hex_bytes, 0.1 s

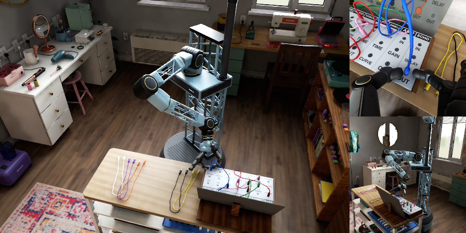R 220 1345 1128, 8 70 -71, -99 -2 -14, 20, tips 0 -23 158, 30 124 157, 0 21 160, -30 122 159. Base. Camera 1410, 0 63 77, 100 0 0

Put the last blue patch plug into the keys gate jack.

8047FE8037FE70A7F3DEC800800800800800800800800800800800800800800800
